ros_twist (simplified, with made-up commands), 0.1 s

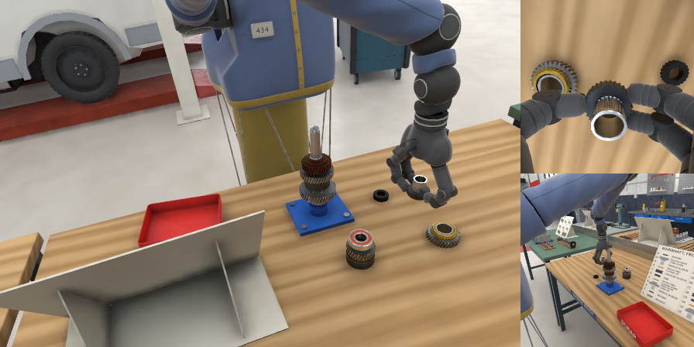R 706 148 76, 0 0 -100, -98 -18 0, 37, tips 0 -31 159, 15 28 159, -15 28 160. Base. Camera 1253 -279 631, -81 11 -58, 23 96 -13

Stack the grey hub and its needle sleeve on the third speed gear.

twist: {linear: {x: 0.176, y: 0.064, z: 0.000}, angular: {x: 0.00, y: 0.00, z: 0.00}}
gripper: {position: 0.022}
thumb: {thumb_x: 0.000, thumb_y: 0.000, thumb_z: 0.000}
index: {index_x: 0.000, index_y: 0.000, index_z: 0.000}
middle: {middle_x: 0.000, middle_y: 0.000, middle_z: 0.000}
cmd_vel: {linear: {x: 0.000, y: 0.000}, angular: {z: 0.00}}
